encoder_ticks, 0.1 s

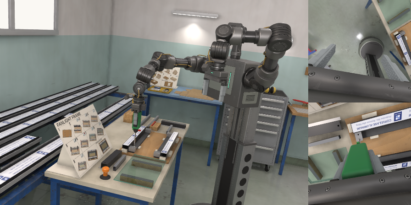R joints 94 3 -115 57 -71 17 9, 633 -107 1029, 0 0 -100, -67 -74 0, 42. L joints 145 39 -134 102 -78 38 141, 488 368 1310, 0 0 -100, 0 -100 0, 110. Torso joints 875. Base. Camera 1358 1406 1593, -47 -85 -25, -88 45 11
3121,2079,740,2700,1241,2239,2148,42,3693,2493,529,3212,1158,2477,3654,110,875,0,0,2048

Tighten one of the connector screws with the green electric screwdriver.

3117,2077,740,2698,1243,2236,2149,32,3693,2494,529,3214,1157,2477,3655,110,875,0,0,2048
